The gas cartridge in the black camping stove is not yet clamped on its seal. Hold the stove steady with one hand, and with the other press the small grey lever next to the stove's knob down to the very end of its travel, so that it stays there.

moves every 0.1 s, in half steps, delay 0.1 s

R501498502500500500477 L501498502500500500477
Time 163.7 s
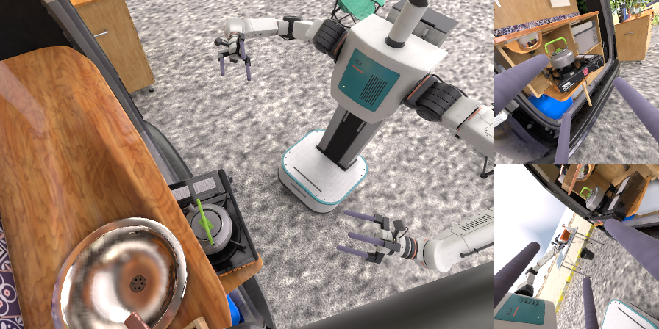C560 R492671455510507401403523492116e560695575 L575688301404507527528509596116e716647328

R504504491503500505500 L492498498502498499500
R511510474508498514460 L476498493504496495460
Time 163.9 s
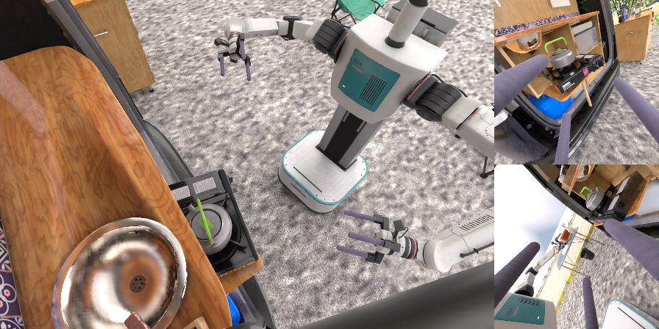C560 R492671454510508401403522492097e560695575 L574688301404507527527509596102e715647327

R515518456509496522472 L458500489507494492467
R517526443513494529471 L444502484508490489470
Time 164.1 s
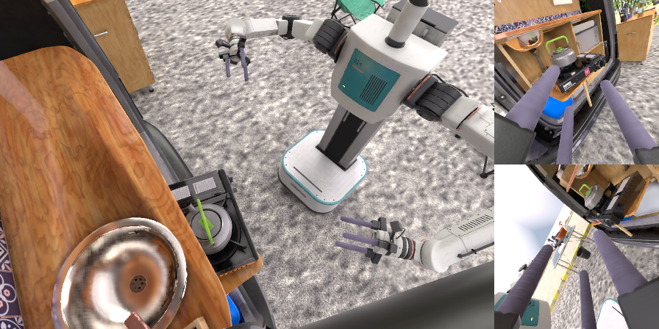C560 R493673451510511401402516492070e558694575 L571688300404509526526506596070e713645327

R520528435515494533500 L439502483510490488500
R522526434518494534470 L438500481511490487470
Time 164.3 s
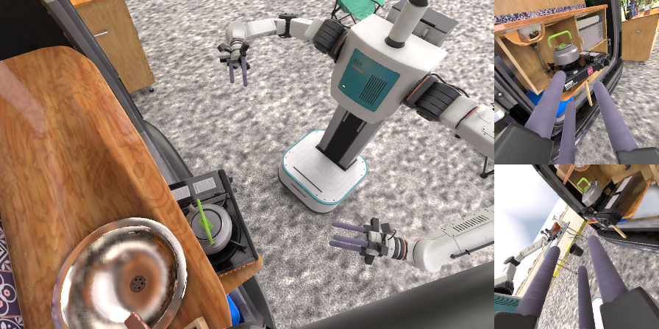C560 R495677442511519403401502489046e552690574 L563689297403513522522501597046e704638323

R522526434518496534500 L438500481510488488500
R520526435516496535470 L440498480510488488470
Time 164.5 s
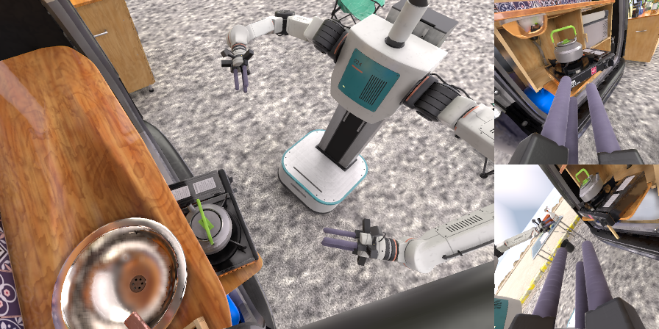C560 R497679436511526404401493487022e549688574 L557689295403516520520497598023e700636322

R518528436515494533500 L441500482510488488500
R518528436515494533500 L439500483510488488500
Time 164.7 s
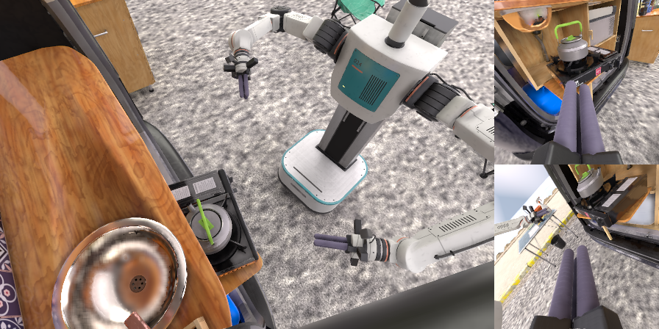C560 R499683427509534406404479483008e539680572 L549690293403520516514491599008e690632319

R518528436516496535500 L440502480510488488500
R518526436518496534500 L440502480510490488500
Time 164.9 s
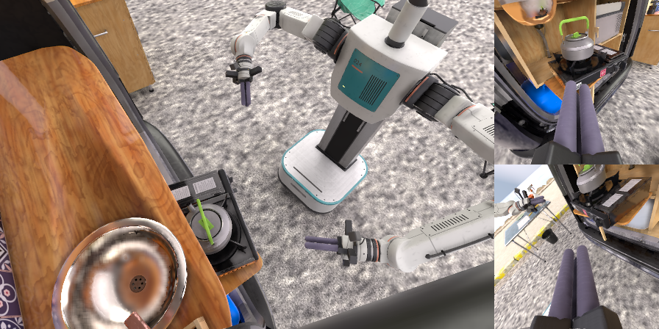C560 R501686421507539408407470481008e536677570 L543690291404523513511488599008e687631319

R515526435518496534500 L441502482510490488500
R515528435516496535500 L439504483510488488500
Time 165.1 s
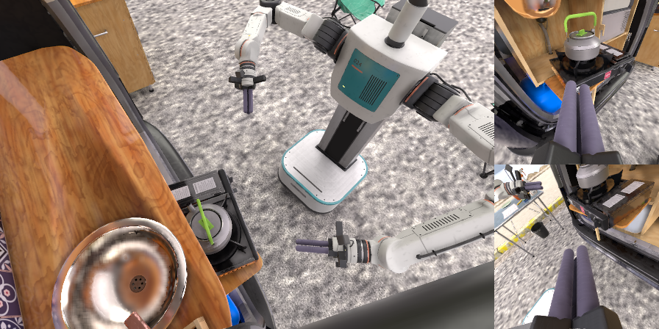C560 R503690412502548412413458475008e524664564 L535691288405528511506482598008e675627318

R514526436515496533500 L441502482510488488500
R515524438515496533500 L443502483510490488500
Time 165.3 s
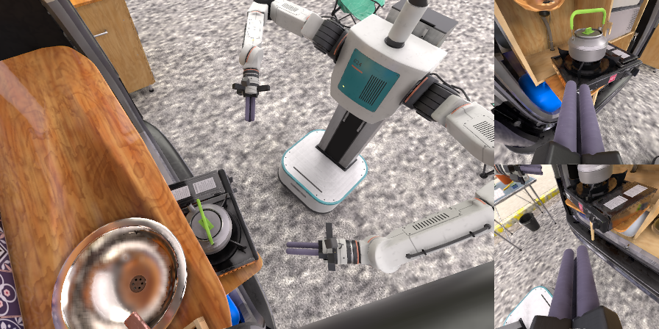C560 R504692407498551414418450472008e520660561 L529691287405531508502479598008e671626318

R513524439515494533500e437426416 L443504483510490488500
R513524439515494533500e441444407 L441504484510488488500
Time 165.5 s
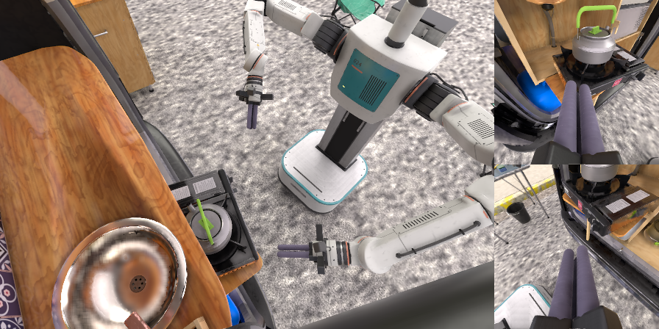C560 R505695400494556417425443467008e513651553 L523692285407535507498475597008e663623319

R512524437515496533500e446450398 L441504484510488488500
R509524436515496533500e453448389 L443508483510490488500
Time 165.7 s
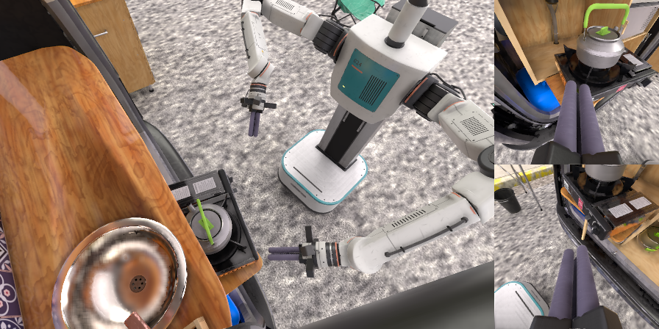C560 R507699391487560421436435460008e503642537 L514693282409541504491471595008e649620322

R508524434515496533500e460452378 L443508483510490488500
R508524434516496535500e467460375 L441508482510488488500
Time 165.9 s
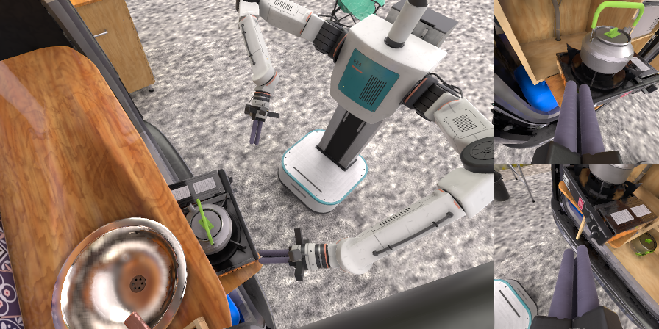C560 R507702383481563425445430455008e499637524 L508694280411545502486468594008e640620325

R506524435516494535500e478462373 L440510484510488488500
R504524435516494535500 L441512486510488488500
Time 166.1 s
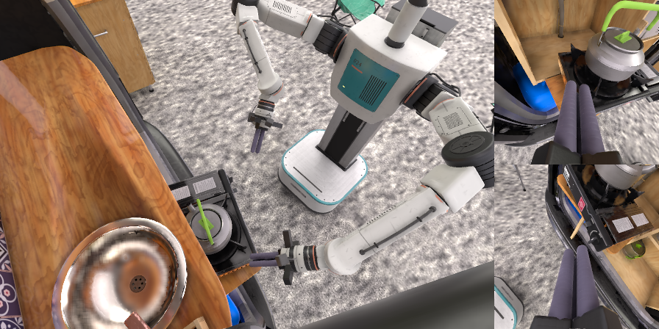C560 R508705376474565428455426449008e497632511 L501696278413549500481465592008e630620328

R501524434516494535500 L442516485510488488500
R498526436515496533500 L444520484510490488500
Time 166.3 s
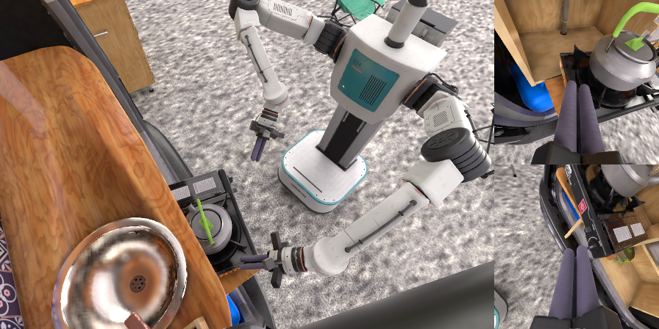C560 R508708368467565432466424444008e496628497 L494698276415553499475462589008e620623332

R492524443513496529500 L451522490508490489500
R487518459510496524500e519476415 L466522495505492493500
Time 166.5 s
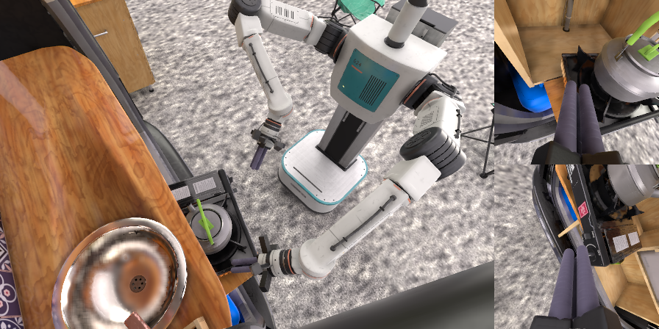C560 R507711361461565434476424439008e498625484 L488701275418557498471460587008e612629336

R486508478507498517500 L481516499503494496500
R494500492
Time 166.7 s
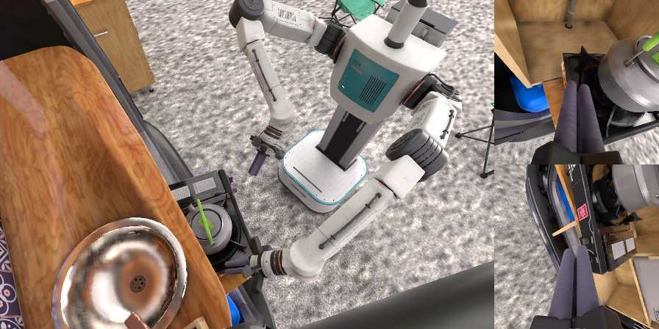C560 R506712359458564436481424437008e499624481 L486703274419558498469460586008e610631337

R500498500501500502500
L504496503500500500500
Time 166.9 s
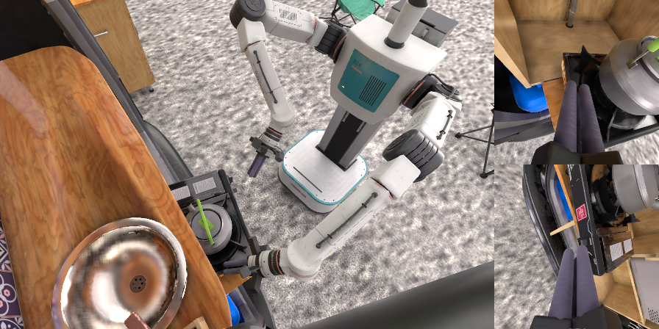C560 R505712358457564436482425437008e500623478 L485703274419558497468460586008e608633337

hold
hold
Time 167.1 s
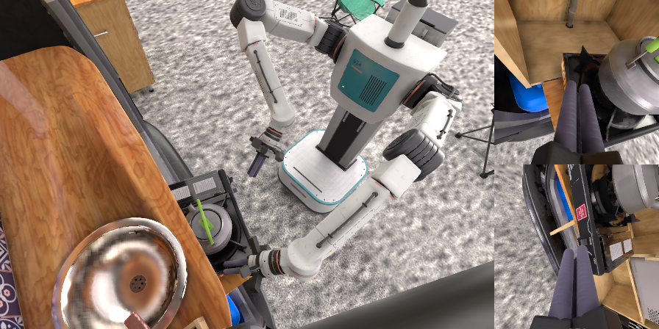C560 R505712358457564436482425437008e500622478 L486703274419559497468460586008e608633337

hold
hold
R502496504 L505494504
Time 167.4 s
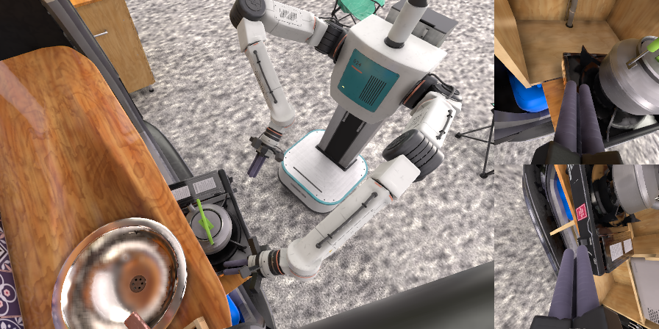C560 R505712358457564436482425437008e500623478 L485703274419559497468460586008e608633337

hold
hold
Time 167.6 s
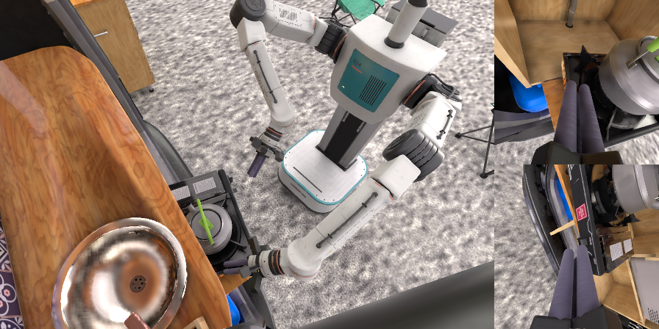C560 R505712358457564436482425437008e500622478 L486703275419558497468460586008e608632337

L504498503
R503498501
hold
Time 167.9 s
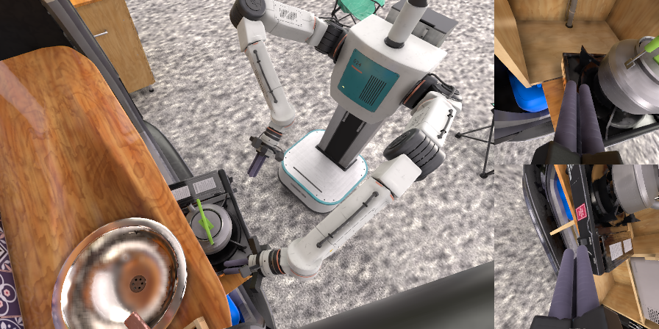C560 R505712358457564436482425437008e500622478 L486703275419559497468460586008e608632337

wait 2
L504498503
hold
R497498499 L501502502
R483504484 L494518501
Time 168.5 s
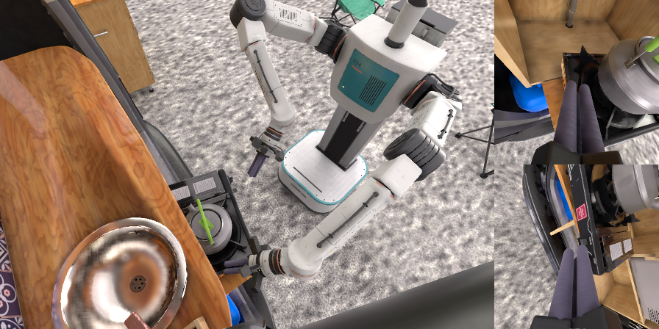C560 R505712358457564436482425437008e500622478 L486703275419558497468460586008e608632337

R467510468 L484536499
R455520454 L478544498
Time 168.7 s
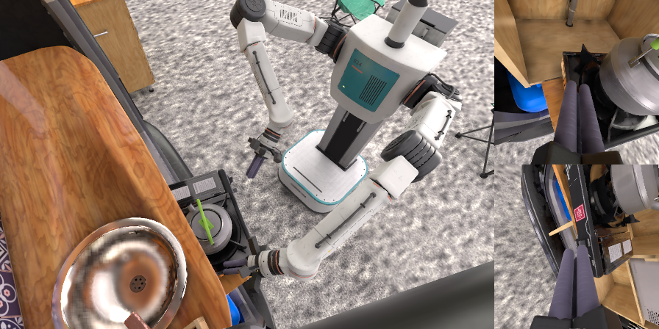C560 R503713356457564436482425437008e500623477 L485705274419559497468460586008e608634337

R450526449 L479542500
R459526461 L488534502
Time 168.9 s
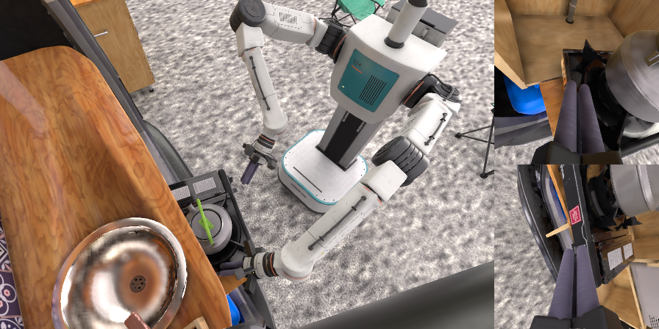C560 R497716350457564437482425436008e500625474 L482711274419559497468459586008e605641338

R474522477 L496524505
R489510492 L500508504
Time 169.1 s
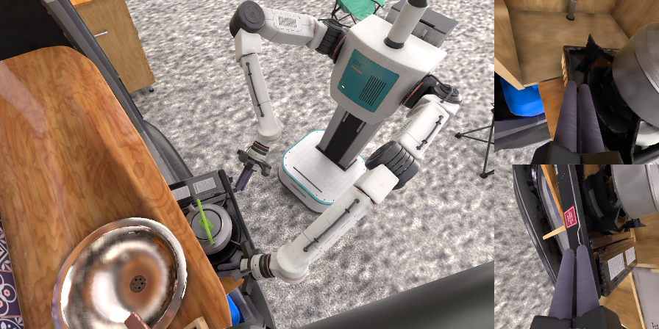C560 R493719346457564437482425436008e500628470 L480714274419558497468459586008e603647339

R497502499 L503508505
hold
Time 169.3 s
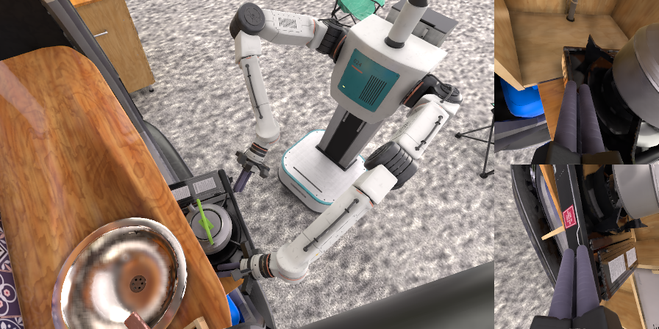C560 R492719346457564436482425437008e500629469 L480714274419558497468460586008e603649339

hold
hold
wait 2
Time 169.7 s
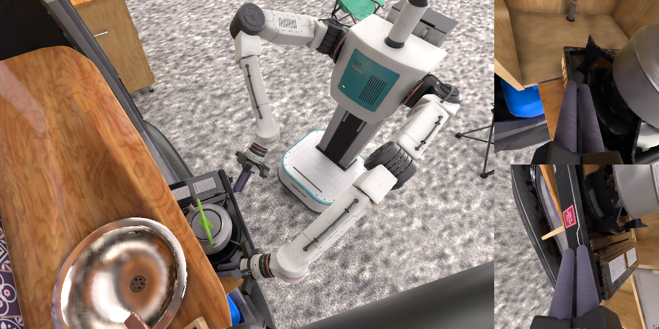C560 R492720346457564436482425437008e500630469 L480714274419558497468460586008e603649339

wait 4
R500510500
R500522500
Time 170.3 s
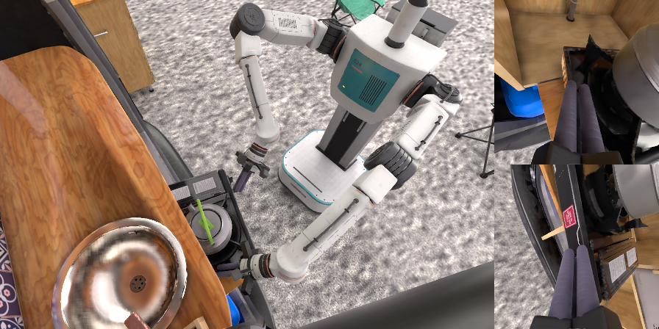C560 R492720346457564436482425437008e500629469 L480714274419558497468460586008e603649339

R500530500
R500528500
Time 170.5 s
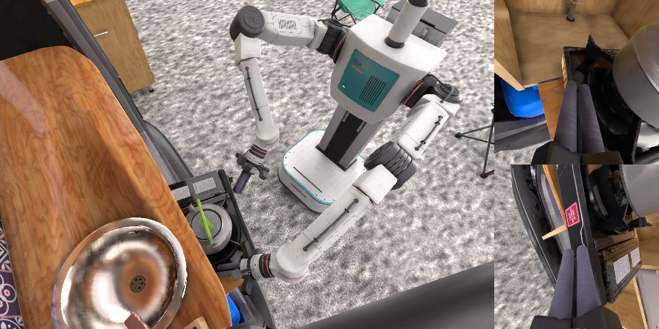C560 R492723346457564436482425437008e499631468 L480714274419558497468460586008e603649339

R501530502
R501524502
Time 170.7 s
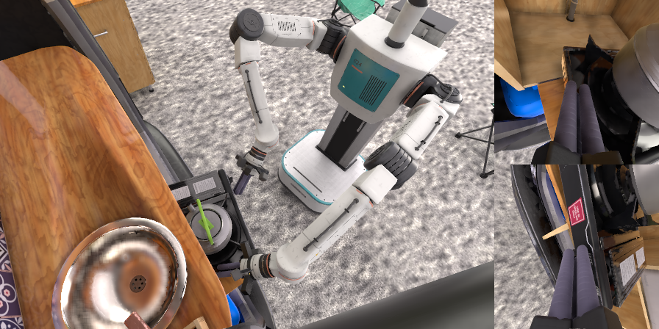C560 R492726345457564436482425437008e499633468 L480714274419558497468460586008e603649339

R501514502
hold
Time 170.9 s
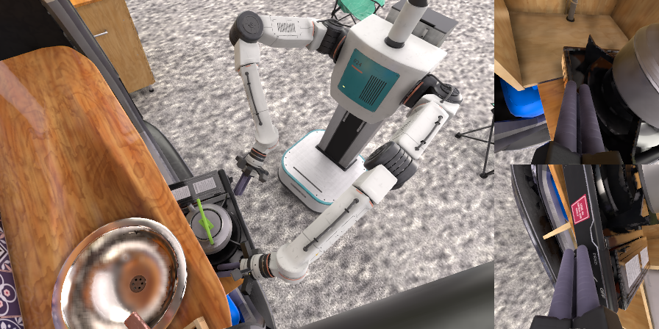C560 R492728346457563436483424437008e499635467 L480714274419558497468460586008e603649339

hold
hold
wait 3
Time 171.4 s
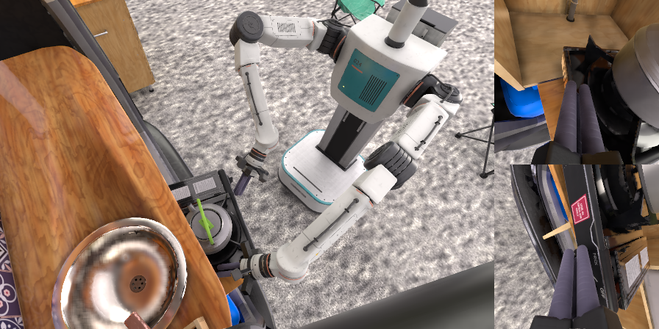C560 R492728346457563436483424437008e499635467 L480714274419558497468460586008e603649339

R508484507e499496507
R517462516e499482519 L505506504
